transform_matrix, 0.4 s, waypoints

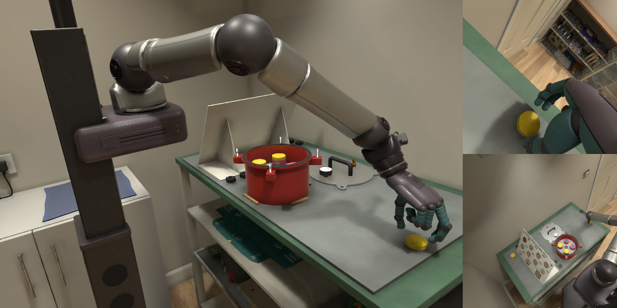R 489 -486 53, 0 0 -100, 18 -98 0, 51, tips 15 14 124, 24 79 125, 6 80 126, -10 40 66, -21 39 60. Base. Camera -138 -818 471, 45 83 -33, 86 -50 -8
matrix: 0.984 0.178 0.002 0.489 0.178 -0.984 0.001 -0.486 0.002 -0.001 -1.000 0.053; gripper: 0.051; thumb: 0.015 0.014 0.124; index: 0.024 0.079 0.125; middle: 0.006 0.080 0.126; ring: -0.010 0.040 0.066; little: -0.021 0.039 0.060
base: 0.000 0.000 0.000

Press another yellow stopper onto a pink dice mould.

matrix: 0.984 0.178 0.003 0.490 0.178 -0.984 0.001 -0.487 0.003 0.000 -1.000 0.025; gripper: 0.038; thumb: 0.015 0.020 0.124; index: 0.024 0.072 0.125; middle: 0.006 0.072 0.126
